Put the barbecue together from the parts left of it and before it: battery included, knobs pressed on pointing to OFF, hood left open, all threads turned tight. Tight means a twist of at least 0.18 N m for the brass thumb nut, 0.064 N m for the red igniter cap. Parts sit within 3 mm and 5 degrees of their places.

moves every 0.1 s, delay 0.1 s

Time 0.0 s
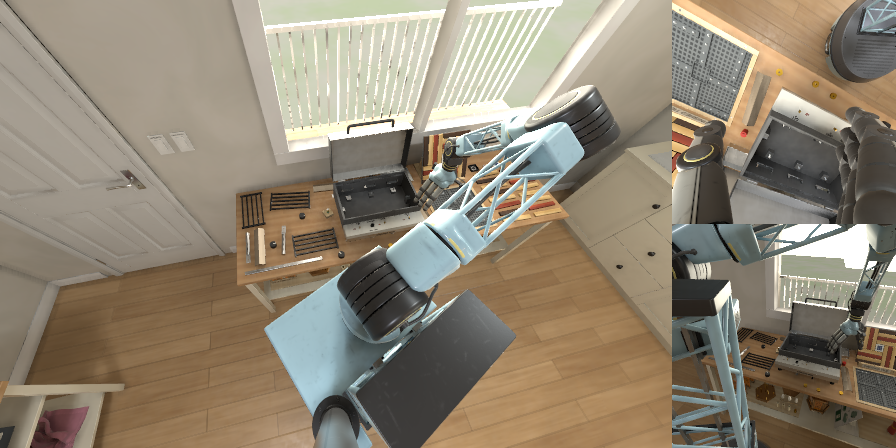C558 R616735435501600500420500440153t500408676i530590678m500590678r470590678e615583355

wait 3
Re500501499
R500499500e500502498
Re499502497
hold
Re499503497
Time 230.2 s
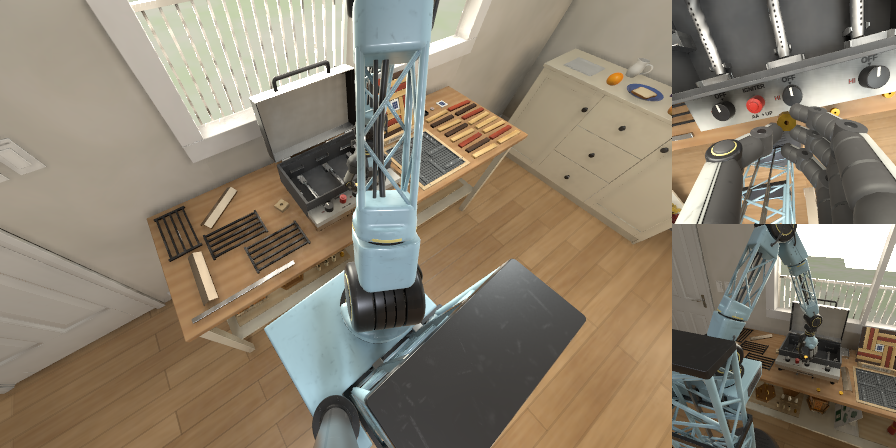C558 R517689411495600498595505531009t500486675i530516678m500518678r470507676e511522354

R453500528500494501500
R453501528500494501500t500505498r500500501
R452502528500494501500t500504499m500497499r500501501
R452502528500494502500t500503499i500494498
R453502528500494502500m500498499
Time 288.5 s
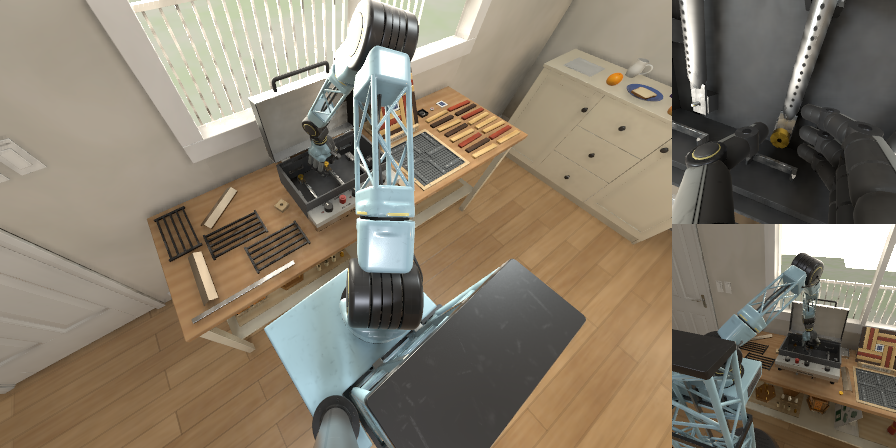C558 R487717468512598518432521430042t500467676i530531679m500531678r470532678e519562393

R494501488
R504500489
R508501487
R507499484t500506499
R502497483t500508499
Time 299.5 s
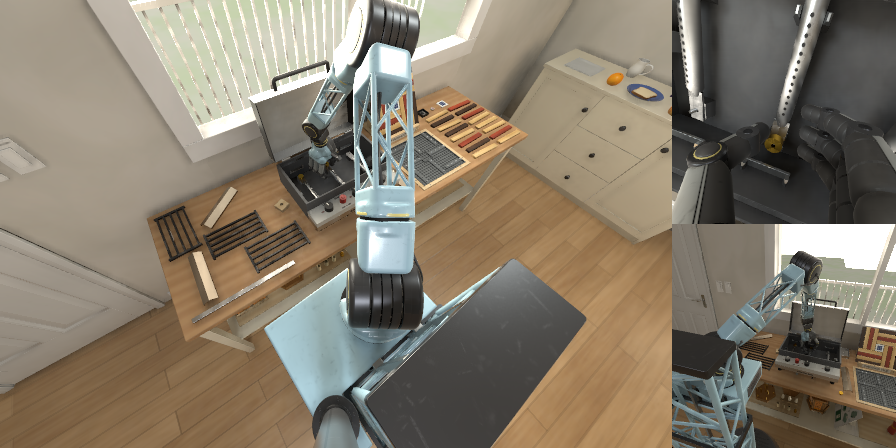C558 R490716464512598518432522430038t500470675i530531679m500532678r470531678e520559391

R482504512t500497501
R483503497
R494502489e496497498
R504501489
R508501487
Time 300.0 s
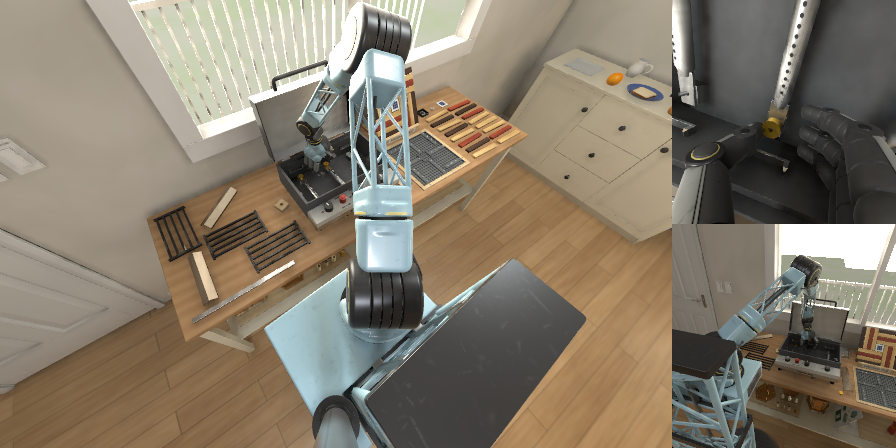C558 R485718465513598518432522430046t500463677i530531679m500532678r470531678e518561392

R506500484t500505499
R502498483t500506499
R501496485t500508498
R507495497t500509498
R514496509t500510498
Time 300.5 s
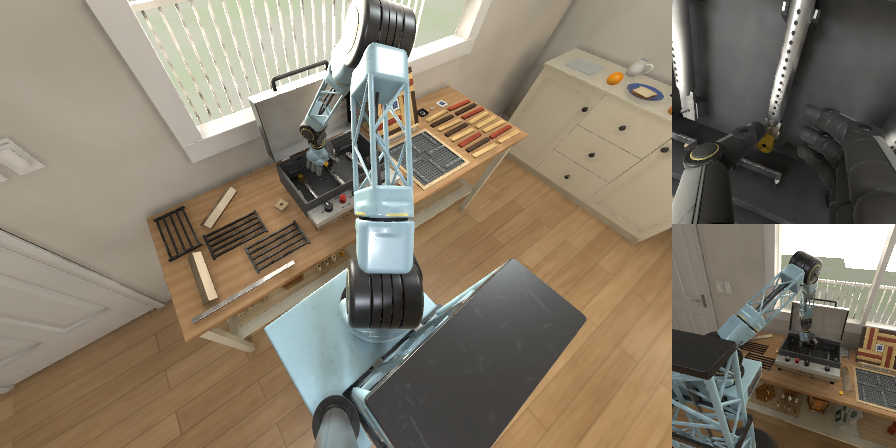C558 R488716460513598518432522430043t500465676i530531679m500532678r470532678e519557390

R512498511
R506500505t500500501
Rt500497501
hold
R499500502
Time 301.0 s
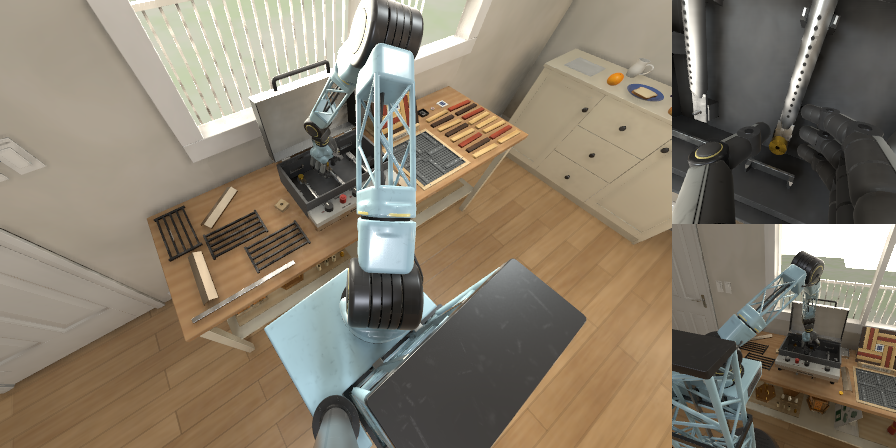C558 R492716462512598518432522430040t500468676i530531679m500532678r470531678e522558390

R491501512t500498500
R483502520
R481504512t500499500
R484503497
R494501489
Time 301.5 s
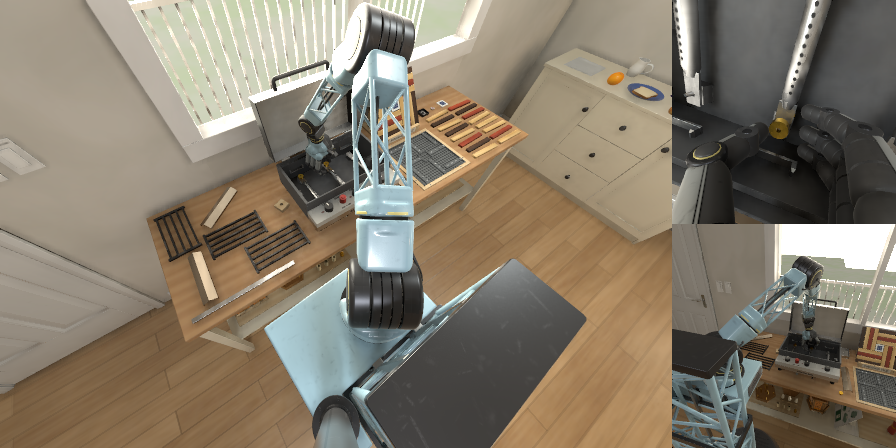C558 R485717467513598518432521430042t500466676i530531679m500532678r470531678e518562393

R504501489
R508501487t500504499
R507499484t500506499
R503498482t500508499
R501496484t500510498
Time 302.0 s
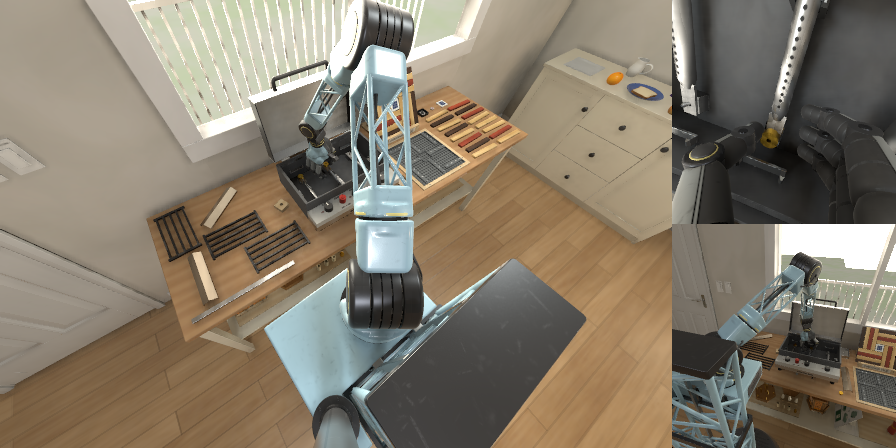C558 R487717461513598518432522430048t500461677i530531679m500532678r470531678e517558390

R506495497t500511498
R512496512t500510498
R504500524t500507498
R490503526t500501500e502518512
R482504513t500497501e494512508
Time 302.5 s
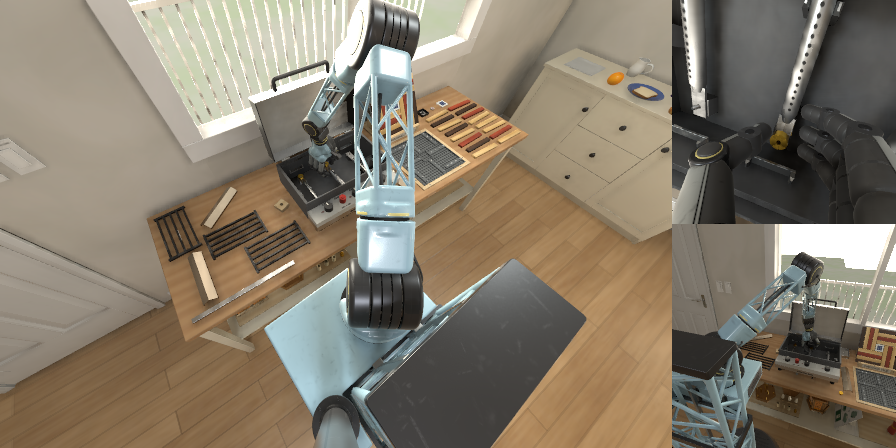C558 R488717467512598518432521430037t500471675i530531679m500532678r470531678e520561392

R484503497t500495501e489503502
R495502489e493496497
R503501488e499494496
R508501486e501492495
R507499484t500505499e501491494
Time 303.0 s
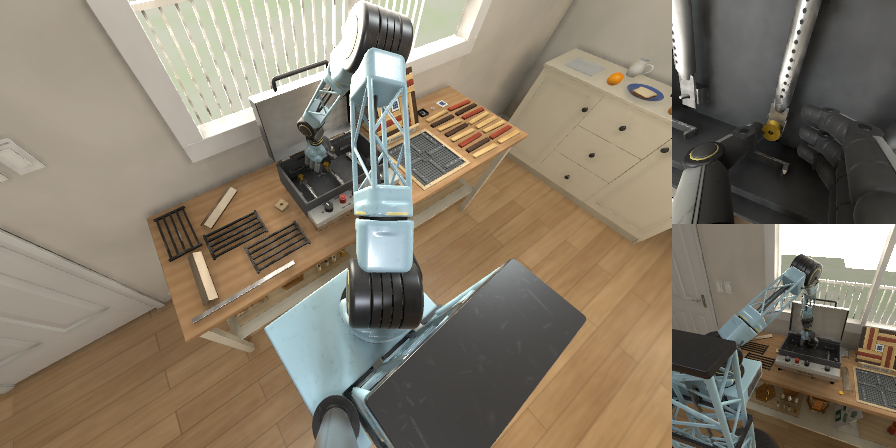C558 R486718464513598518432522430047t500461677i530531679m500532678r470531678e518560391

R502497482t500507499e499490494
R500496485t500509499
R506495498t500510498
R512496512t500510498
R504499523t500507498
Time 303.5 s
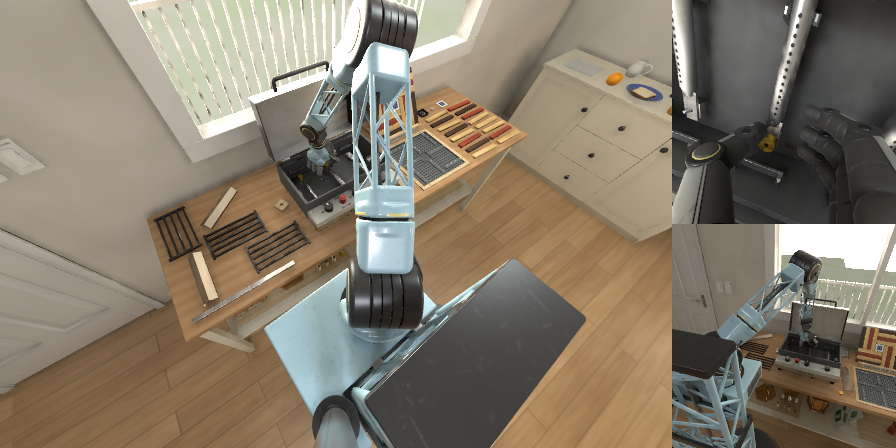C558 R490716462513598518432522430040t500469675i530531679m500532678r470531678e520558390

R491503525t500501500
R481504512t500497501
R483504497
R495502489
R504501488t500499500
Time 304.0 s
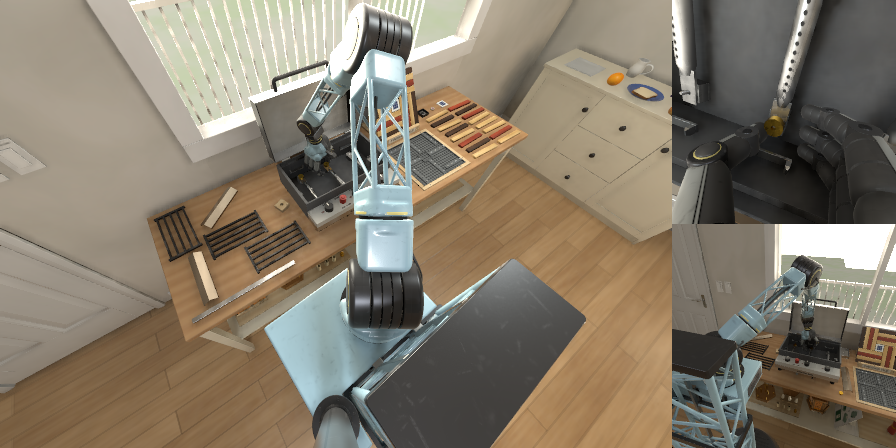C558 R484718466513598518432522430045t500464677i530531679m500532678r470531678e518562393

R508501486t500503499
R506500484t500505499
R503498483t500508498
R501496485t500509498
R506495497t500511498
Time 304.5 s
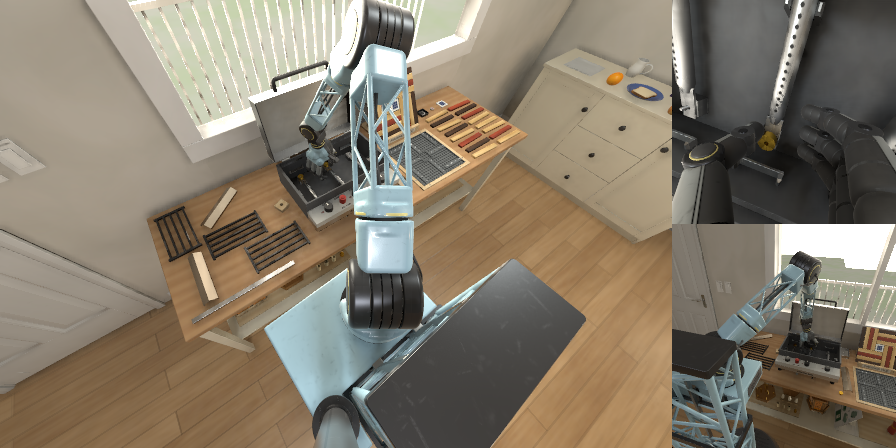C558 R487717459513598518432522430047t500462676i530531679m500532678r470531678e517557390

R512496511t500510498
R504499523t500508498
R491502526t500501500
R482504513t500497501
R483504497t500496501e490504502
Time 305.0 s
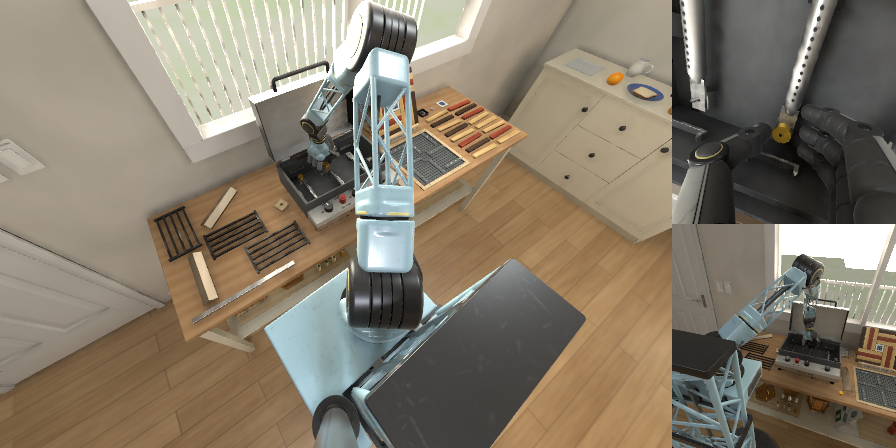C558 R486717468512598517432521430038t500470675i530531679m500532678r470531678e519562393

R494502488e495497498
R503501488t500499500
R508501486
R506499484t500505499
R502497483t500508499
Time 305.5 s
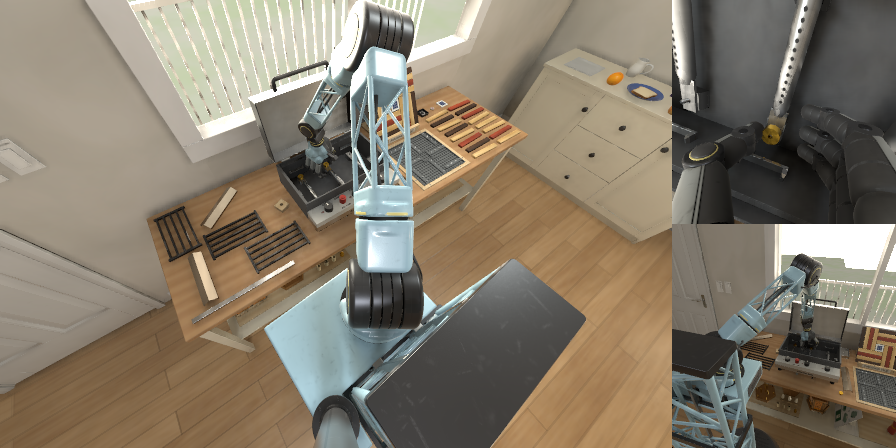C558 R487718462513598518432522430048t500460677i530531679m500532678r470531678e518559391

R500496485t500509499
R506496497t500511498
R514496509t500511498
R513497511t500508498
Rt500501500
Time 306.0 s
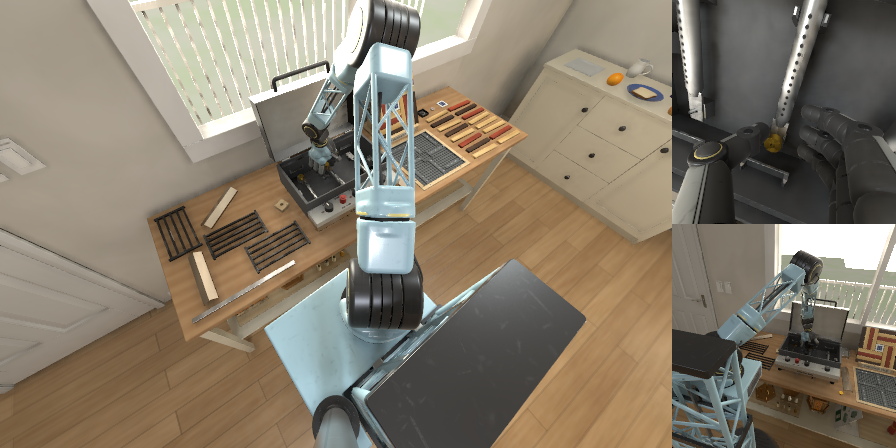C558 R491716462512598518432521430038t500471675i530531679m500532678r470531678e521558390

Rt500497501
Rt500496501
R499500502
R492502513t500498500
R484503521
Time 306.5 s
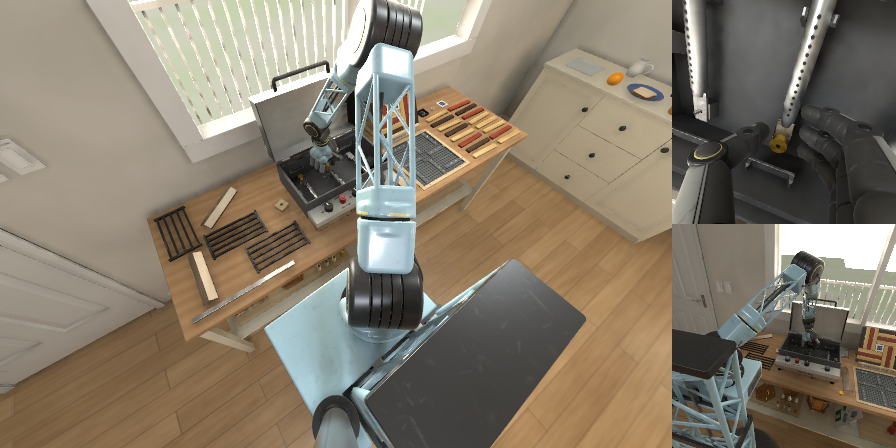C558 R490716464512598518432522430041t500468676i530531679m500532678r470531678e521559391

R481505512
R484504497
R494502489
R504501489
R508501487
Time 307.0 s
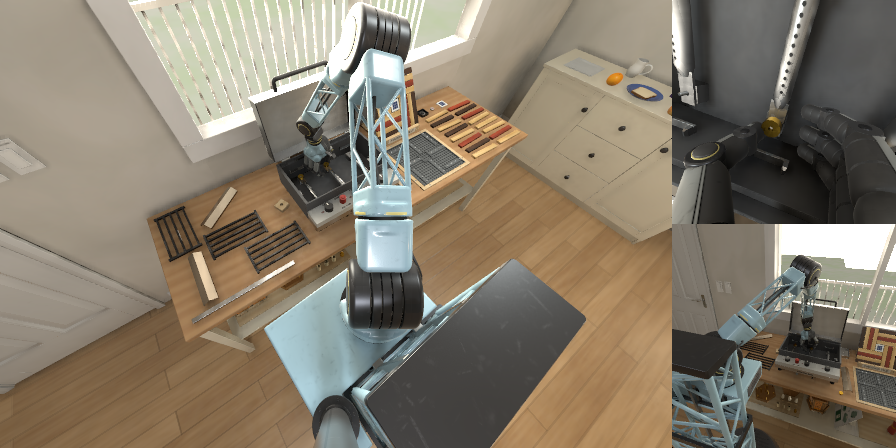C558 R485718465513598518432522430046t500462677i530531679m500532678r470531678e517561392

R507499483t500506499
R503497482t500508499
R501496484t500510498
R506495497t500511498e508496498
R512496512t500510498e515504503
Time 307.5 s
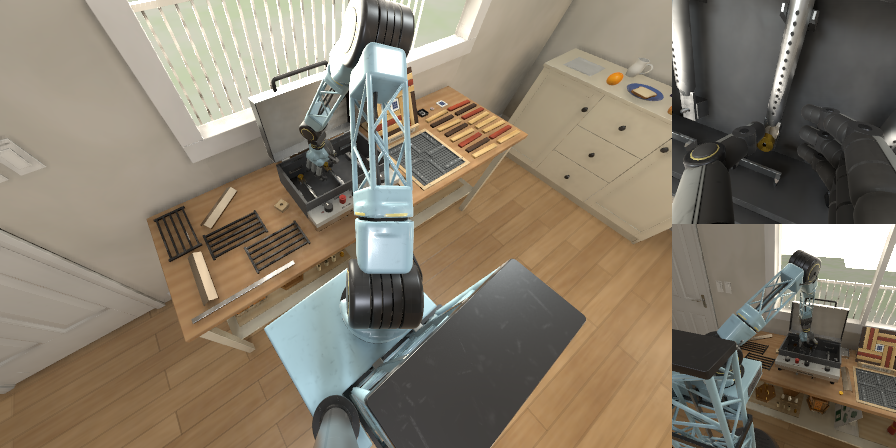C558 R488717459513598518432522430043t500466676i530531679m500532678r470531678e518557390

R505499524t500508498e510513508
R491503526t500501500e500517510
R481504512t500497501e491512507
R483504497t500495501e488503502
R495502489
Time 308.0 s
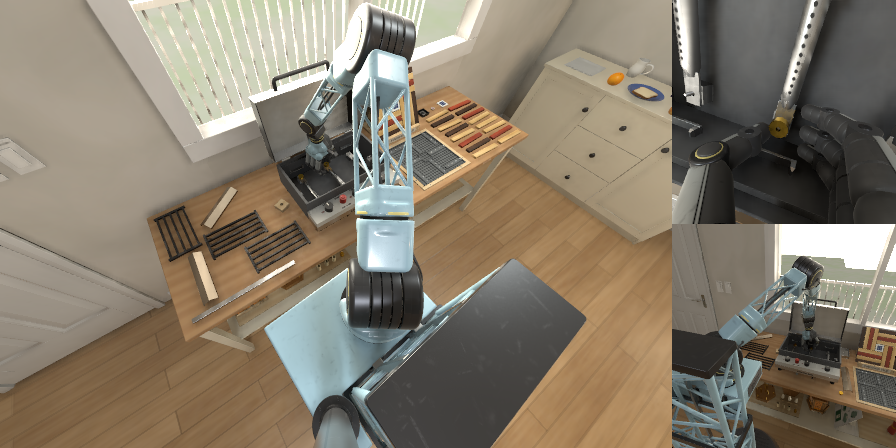C558 R485717467513598518432522430041t500467676i530531679m500532678r470531678e518562393

R504501488t500499500
R508501486
R506500484t500505499
R502497483t500507499
R500496485t500509498
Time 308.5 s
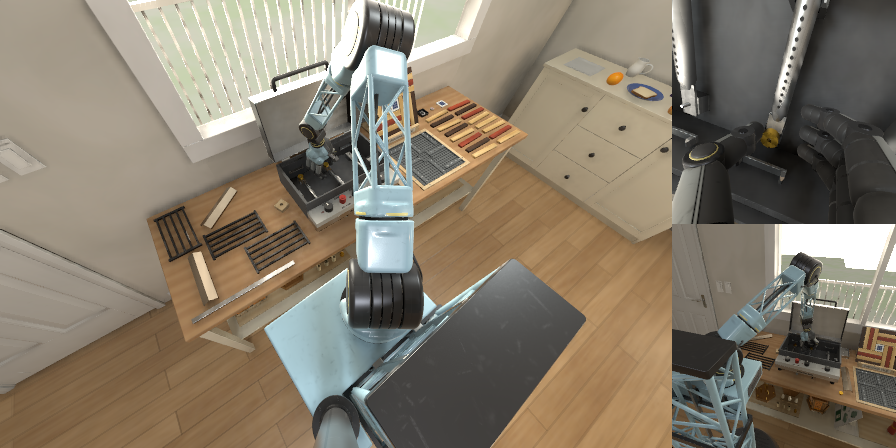C558 R487718461513598518432522430048t500461677i530531679m500532678r470531678e518558390

R506495497t500510498
R512496511t500510498
R504499523t500508498
R491503526t500501500
R482504513t500497501
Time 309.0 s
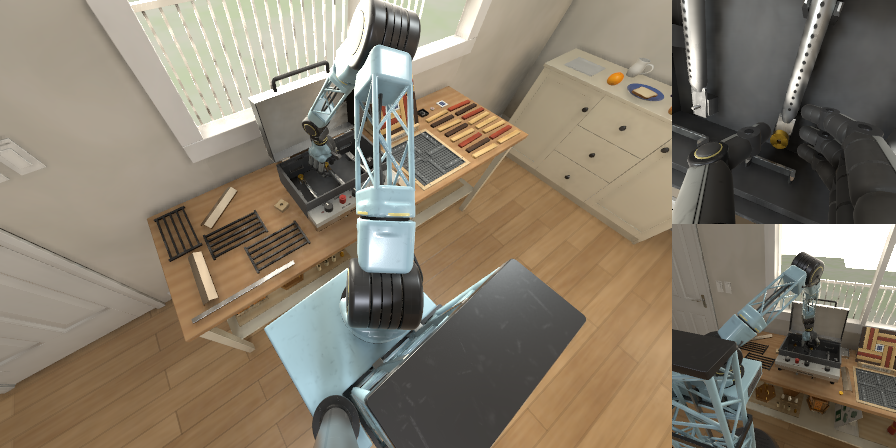C558 R488717467512598518432521430038t500471675i530531679m500532678r470531678e520561392

R483504497
R494502488
R504501488t500499500
R508501486t500503499
R507499484t500506499
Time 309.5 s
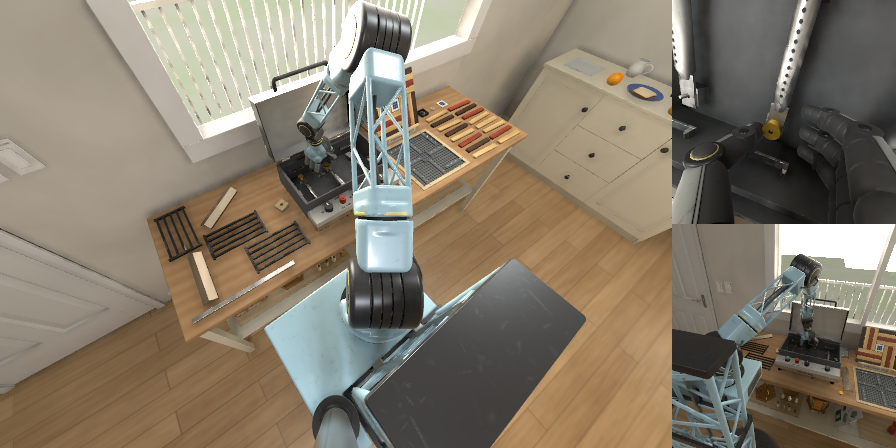C558 R486718464513598518432522430048t500461677i530531679m500532678r470531678e517560391

R503497483t500508498
R501496485t500510498
R507496497t500511498e508496498
R512496511t500511498e515503502
R504499523e510512508
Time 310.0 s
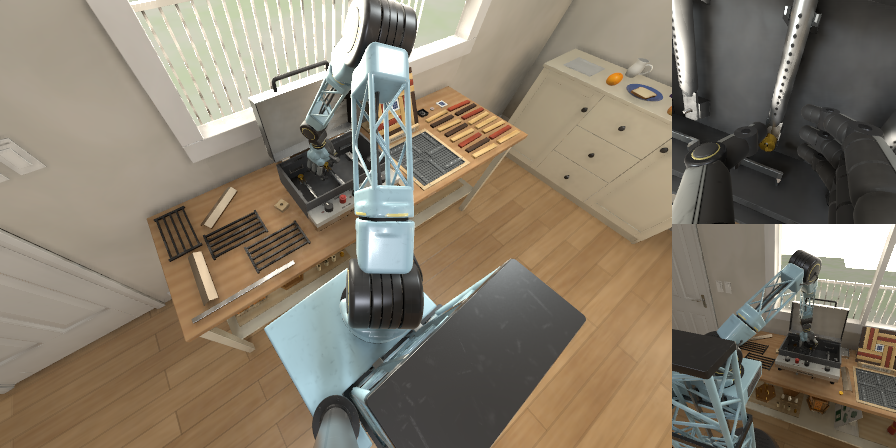C558 R490716461513598518432522430040t500469675i530531679m500532678r470531678e520558390

R490503526t500500501e500517510
R481504513t500496501e491512507
R483504497e488503501
R495501489
R504501488
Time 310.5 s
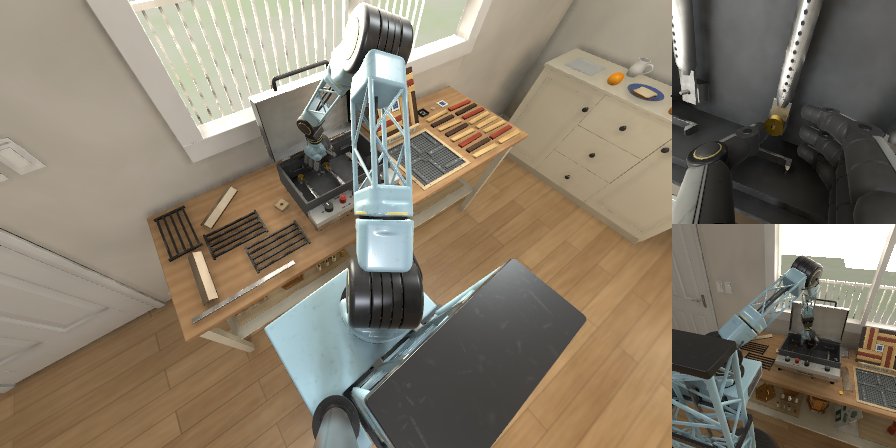C558 R484717466513598518432522430045t500464677i530531679m500532678r470531678e518562393

R508501486
R507499483t500505499
R503497482t500507498
R501496484t500510498
R506496497t500511498
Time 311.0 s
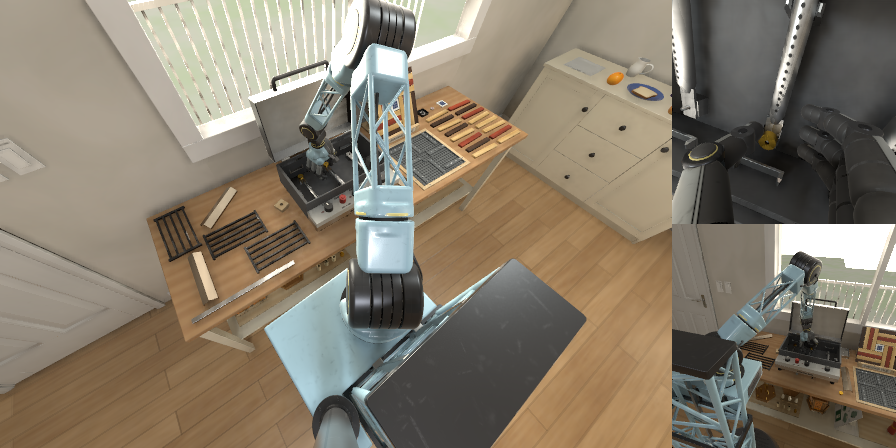C558 R487717459512598518432522430047t500462676i530531679m500532678r470531678e518557390

R513496510t500511498
R513498511
Rt500501500
Rt500497501
Rt500496501
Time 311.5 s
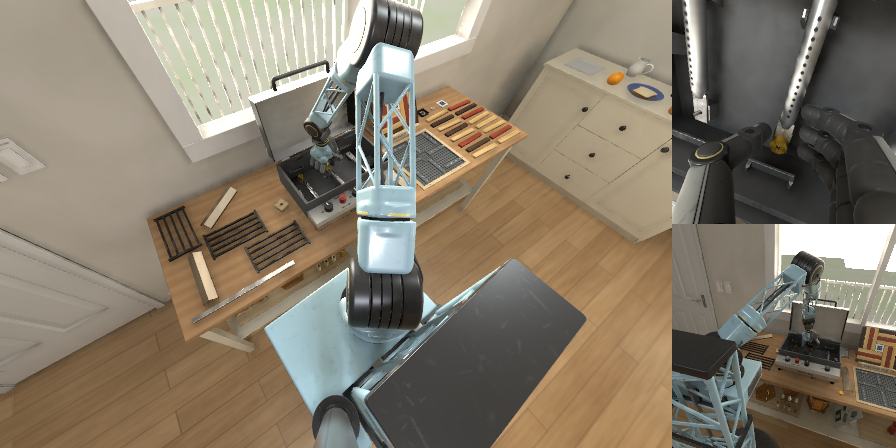C558 R491716462512598518432522430038t500470675i530531679m500532678r470531678e521557390

R499500502
R496500510t500498500
R492501518501500500500
R489503517
R487504508
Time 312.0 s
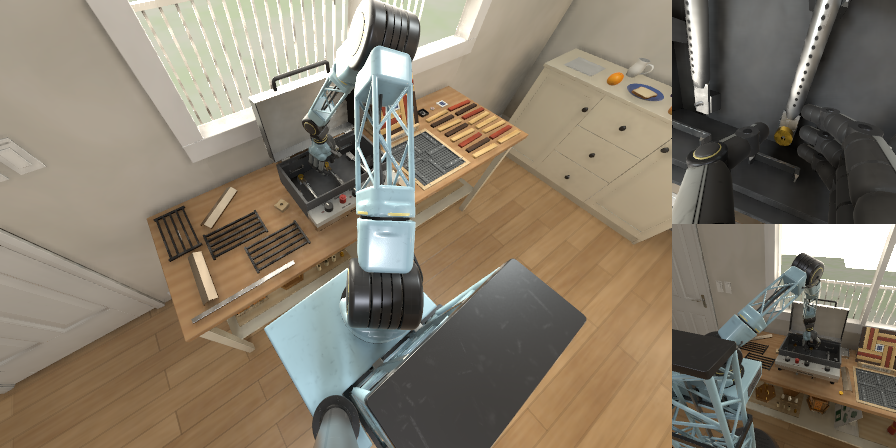C558 R488717467513598518432522430041t500467676i530532679m500532678r470531678e520561392

R488503498i500499499
R492502491
R494501489
R496500491
R498500492
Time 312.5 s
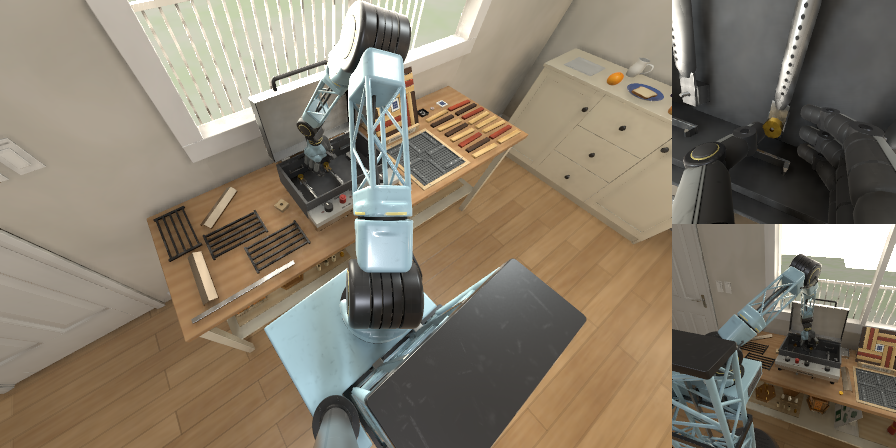C558 R484717465512597519432522430047t500461677i530530678m500532678r470531678e516560392

Rt500507499
R501501495t500510498
Rt500511498
R502500495t500513498
R502500494t500514497
Rt500515497
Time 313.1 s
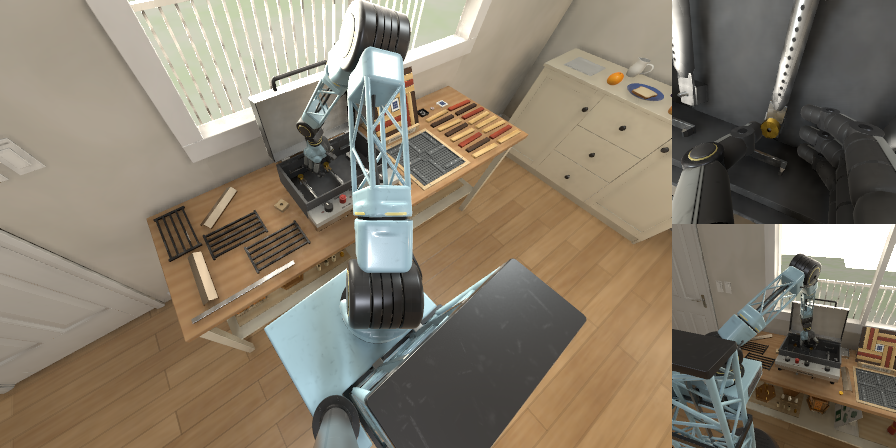C558 R485717465512597519433522429048t500460677i530530678m500532678r470531678e517560391

R501501494t500516497
R501501494t500517496
R501501493t500518496
Rt500519496
R500500492t500520495
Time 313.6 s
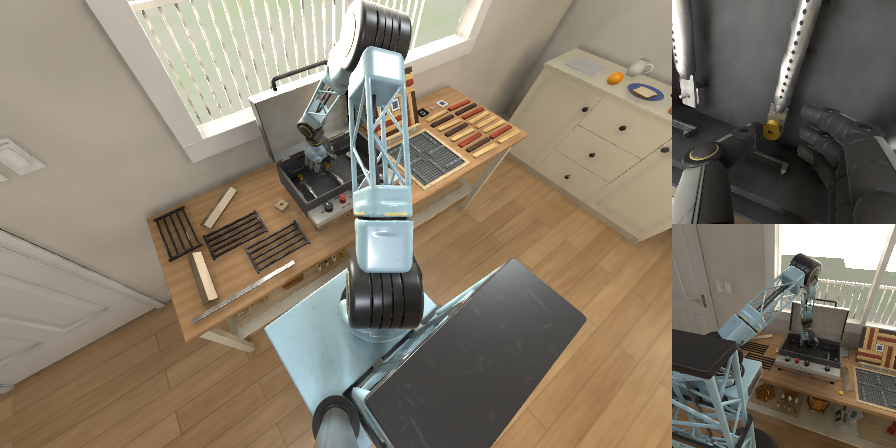C558 R485717464512597519433522429047t500462677i530530678m500532678r470531678e517560391

Rt500520495
R500501492t500521495
R499501492t500522494
R499501491t500522494
Rt500523494
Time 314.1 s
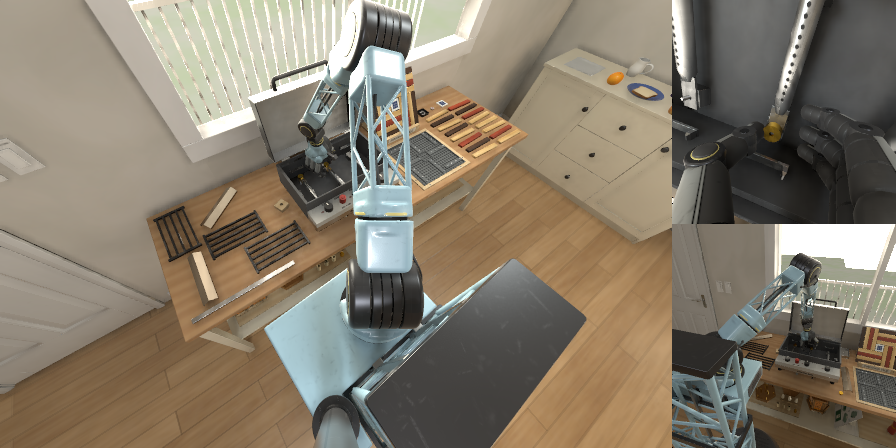C558 R486717464512597519433523429046t500463677i530530678m500532678r470531678e517559391

R498500490
R498501490t500524493
R499501490t500525492
R502501489t500526492
R506500489
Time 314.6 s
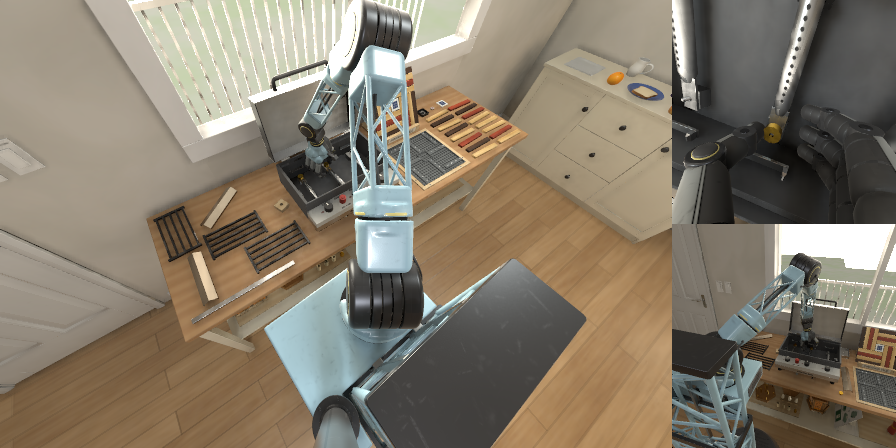C558 R486717464512597519433523429046t500463677i530530678m500532678r470531678e517559390

R510499490t500526492
R509498494t500524492
R505496499t500517494
R502495501t500509496e508498499
Rt500501500e507499500
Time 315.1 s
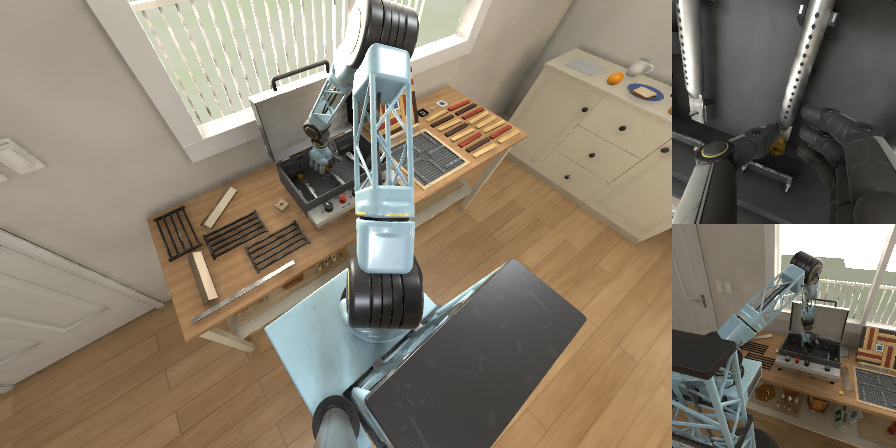C558 R491717462512597519432522430023t500486670i530530678m500532678r470531678e521557390

R500498501t500495502
Rt500490503
Rt500487504
Rt500486504
R499501506t500487504
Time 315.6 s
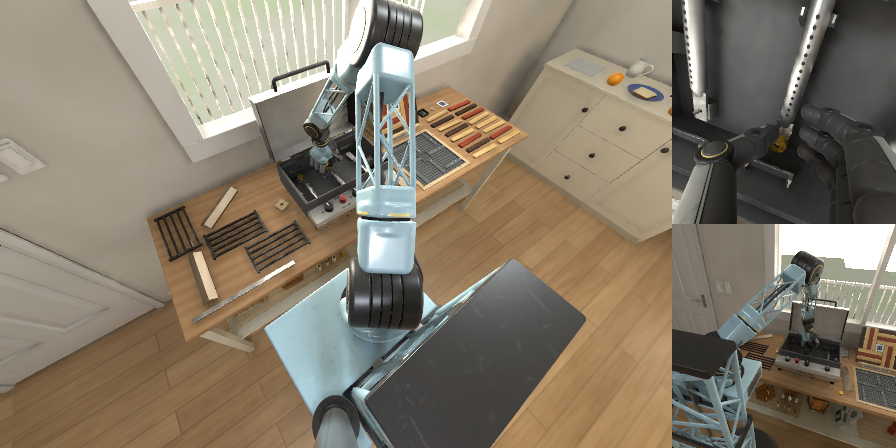C558 R491716462512597519432522430031t500477673i530530678m500532678r470531678e521558390

R496501515
R491502519
R488503513
R488503503500500500500i500499500
R491503494
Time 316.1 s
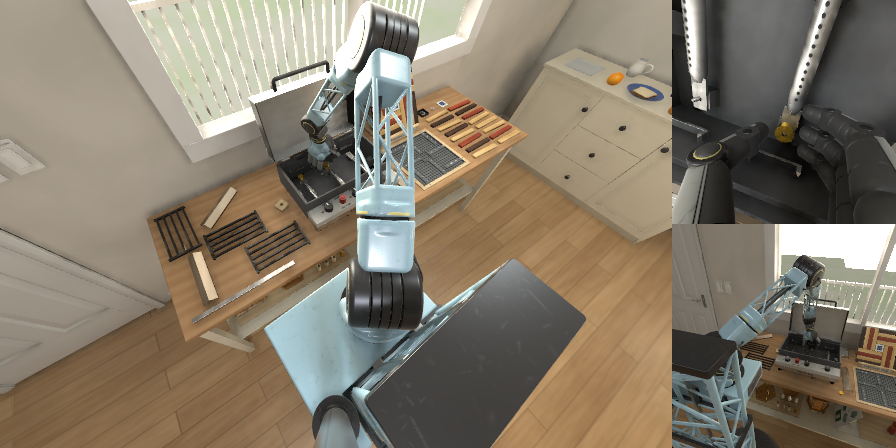C558 R487717468512597519432522430041t500467676i530531678m500532678r470531678e520562393

R494502489
R495501489
R496500492
R498500494t500504499
Rt500507498
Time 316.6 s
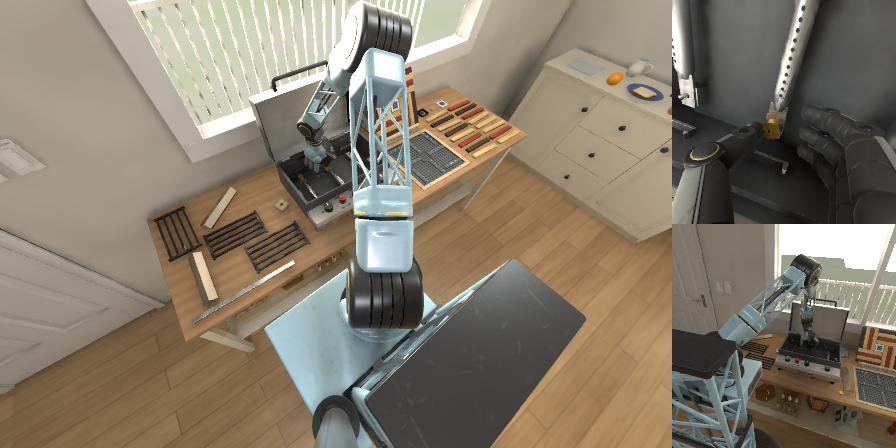C558 R485718465512597519432522430048t500460677i530531678m500532678r470531678e517561392

R501500496t500509498
R501500496t500511498
R501500495t500512497
R501500495t500513497
R501500495t500514497
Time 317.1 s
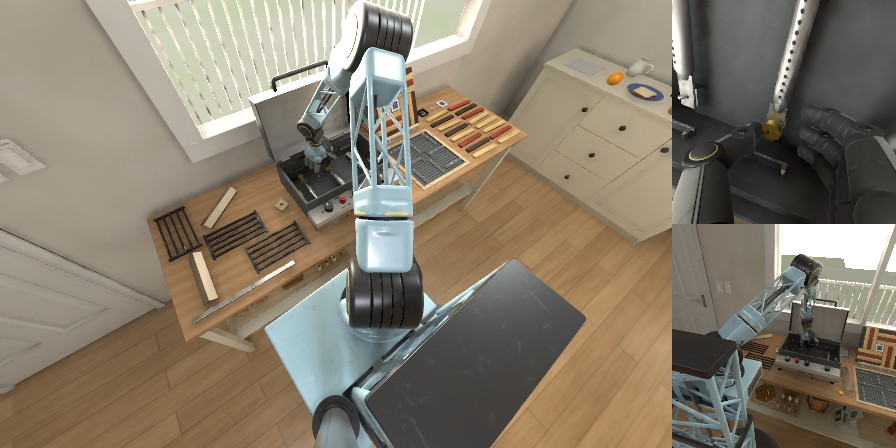C558 R485718464512597519432522430048t500461677i530531678m500532678r470531678e518561392

Rt500515497
R500500494t500516496
R500500494t500517496
Rt500517496
R499500493t500518496
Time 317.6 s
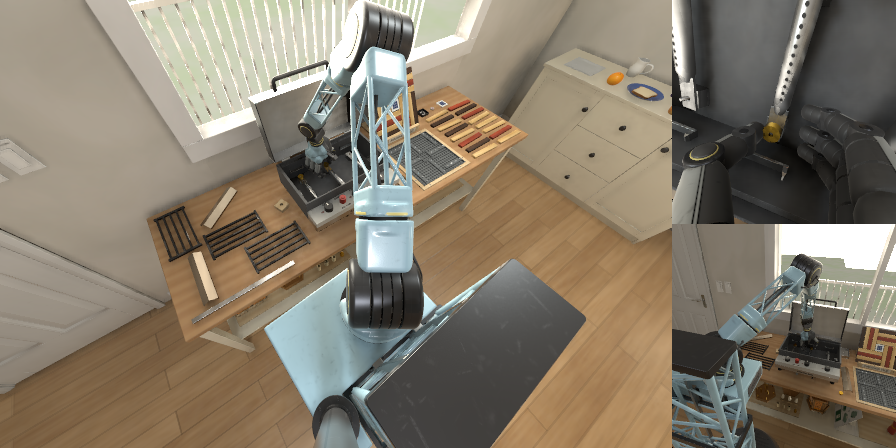C558 R486718464512597519432522430046t500462676i530531678m500532678r470531678e518560391

R499500493t500518495
R499500493t500519495
R499500493t500520495
R498500492t500521495
R498500492
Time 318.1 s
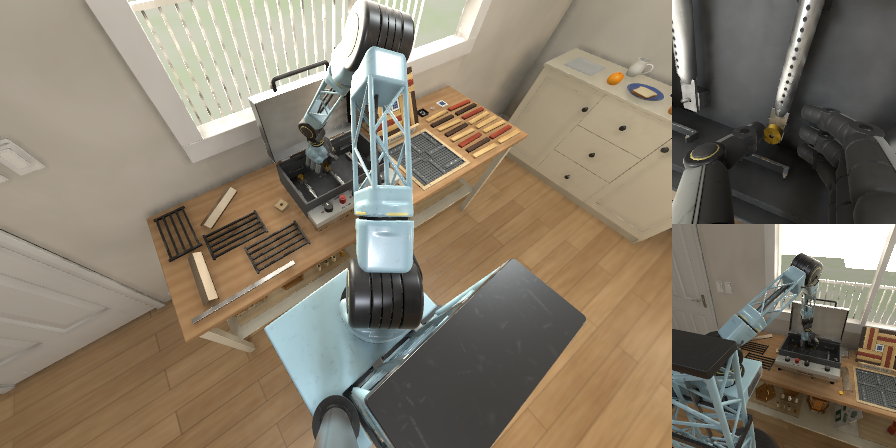C558 R486718464512597519432522430045t500463676i530531678m500532678r470531678e518560391

Rt500522494
R498500491
R500500490t500523494
R503500490
R508500490t500524493
R509498493
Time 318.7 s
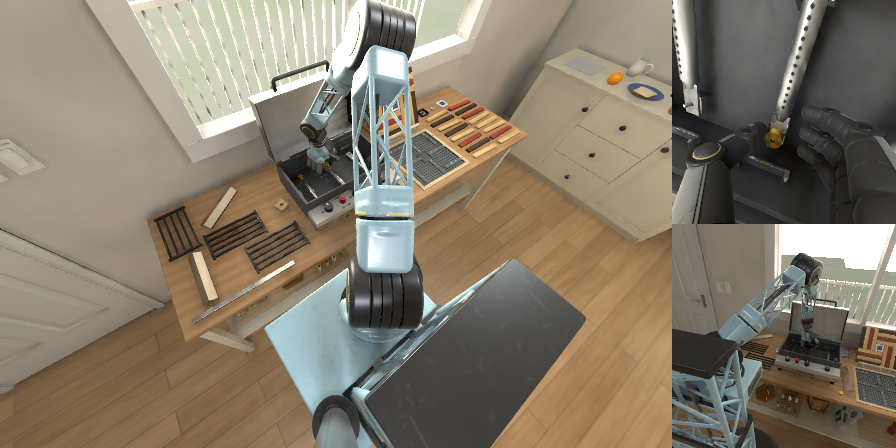C558 R489718462513597518432522430037t500471675i530531678m500532678r470531678e519559391

R507496499
R504495501t500510496
R502495502t500503499
Rt500497501
Rt500492502
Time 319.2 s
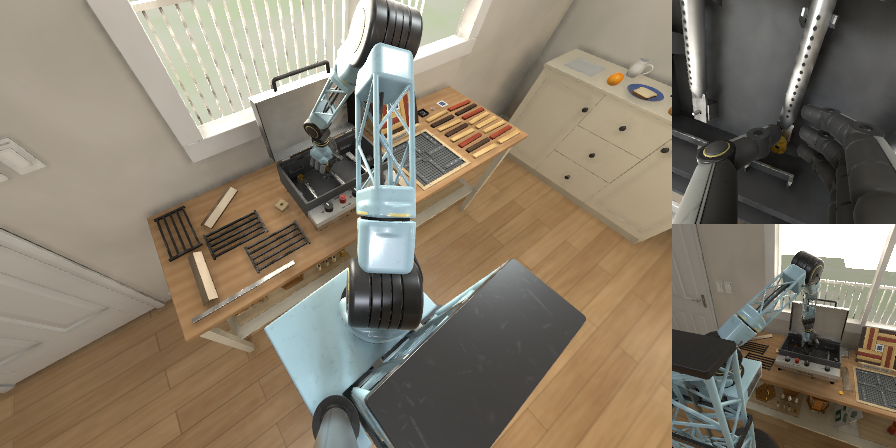C558 R492716462512598518432522430024t500484671i530531678m500532678r470531678e521558390

R500500500t500489503
Rt500488503
R500493500t500489503
R500480500t500492502
R500465500
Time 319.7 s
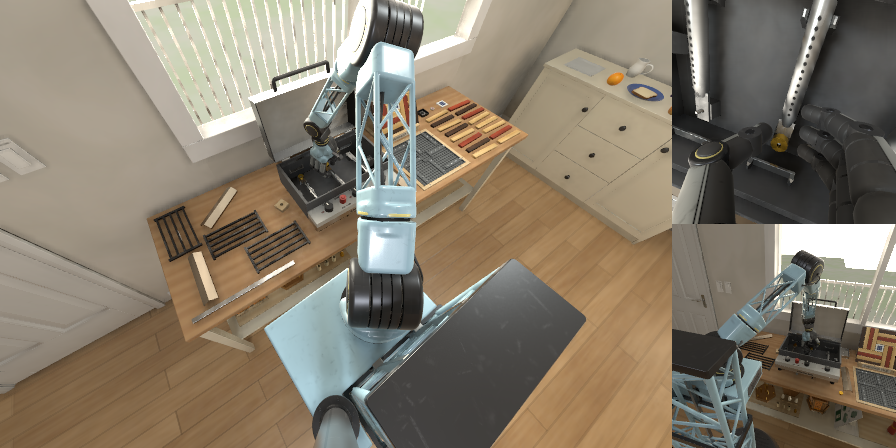C558 R492713462512597519432522430039t500470675i530531678m500532678r470531678e522555388

R500455499t500497501
R504451499t500501500i500498500m500497500r500497500
R509452498499501501500i500499500m500499500r500499500
R522464495498502501500t500506499i500498500m500498500r500498500
R539482491498502501500t500501500
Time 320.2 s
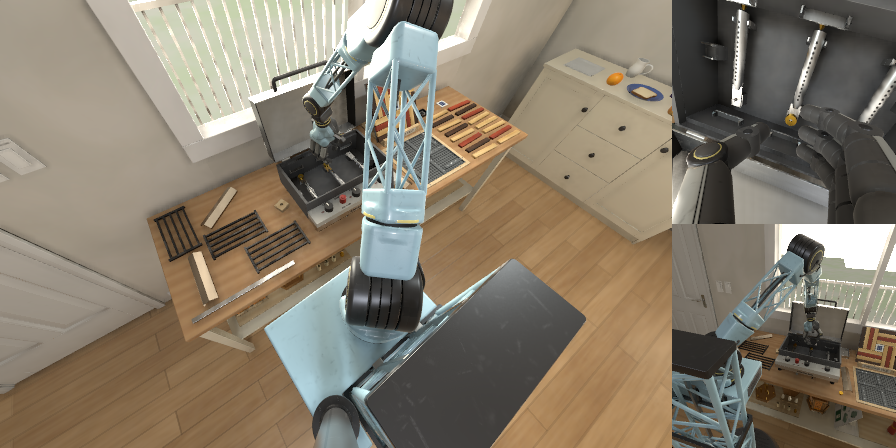C558 R496689461512598518431521431037t500470675i530530678m500530678r470530678e530542377

R550497487497503502500t500502500e535492487
R553501486497504502500t500498501e537495488
R553500487497503502500
R552499487498503501500
R553500486498504501500
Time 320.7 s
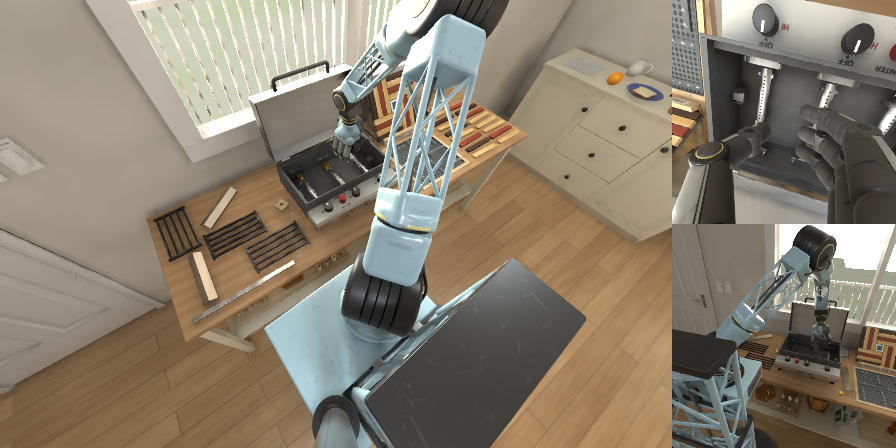C558 R522688454510599513427516434037t500470676i530529678m500529678r470529678e547538370

R553500486497504502500
R553501487497503502500
R553501487497503502500
R552500486498504501500
R552499486498504501500
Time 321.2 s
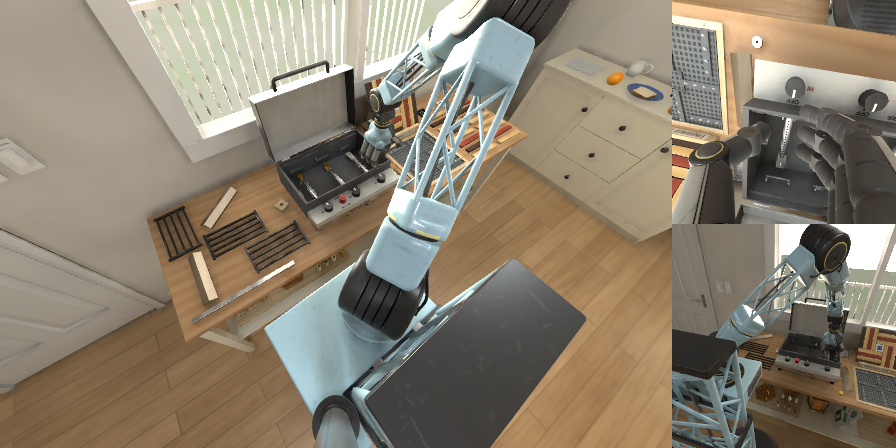C558 R550689446507599508422510438037t500469676i530529678m500529678r470529678e563537362

R553501486498503502500
R553503487497503502500
R551509487497503501500
R547517488498503501500
R541528490499503501500
